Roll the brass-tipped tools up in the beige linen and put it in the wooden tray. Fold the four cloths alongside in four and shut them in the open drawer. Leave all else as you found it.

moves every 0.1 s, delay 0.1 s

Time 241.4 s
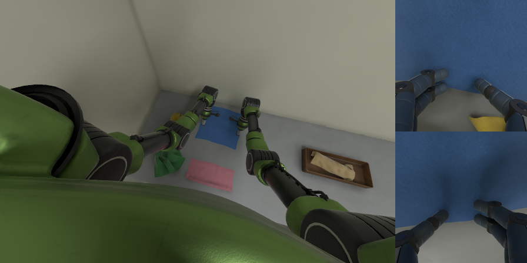C565 R569716354504599512532487594035t500473646i512526647m488526647e562636279 L515717373504599512468513406036t500528645i512474646m488474646e477635309 E518566

R501504499490500503500 L500504500490500503500
R500502499493500502500 L499502499493500502500
hold
R499499498t500499500
L499498497
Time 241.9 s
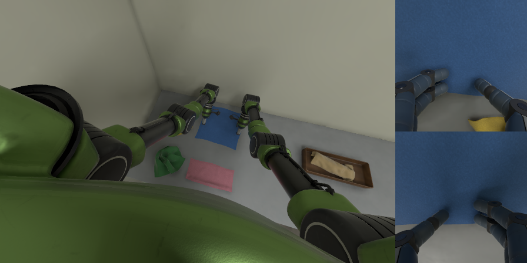C565 R569718354501600500532500595035t500474646i512526647m488526647e564626293 L515719373500600500468500405036t500528645i512474646m488474646e483624321 E518566

hold
hold
Rm500501500
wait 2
R499498497 L499497498
hold
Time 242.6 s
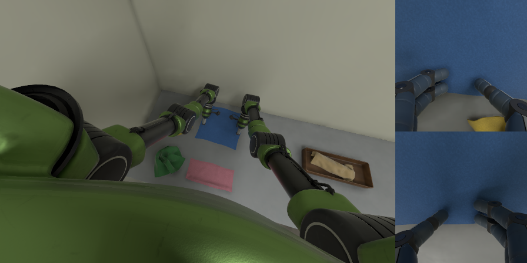C565 R569718354501600500532500595036t500473646i512526647m488526647e564625293 L515718373500600500468500405036t500528645i512474646m488474646e483624321 E518566

L499498497
R500498498
hold
hold
hold
hold
